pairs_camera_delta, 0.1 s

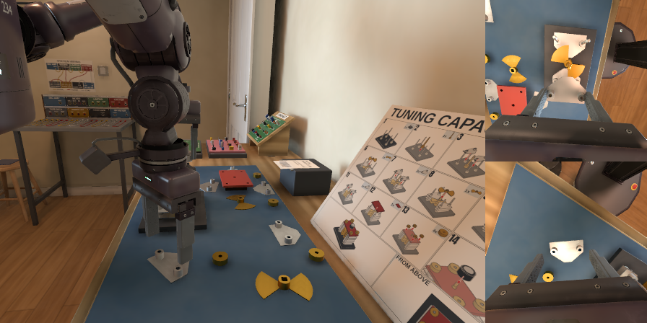R -116 121 411, -4 96 29, -72 -23 66, 84. L -153 -18 609, -4 96 29, -98 1 -18, 69. Base. Camera 1148, 4 -96 -29

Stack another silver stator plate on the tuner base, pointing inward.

R: position x=+0 y=+0 z=+0 | L: position x=+0 y=+5 z=+2 grip=-4 | base forward=+0 left=+0 turn_left=+0.0
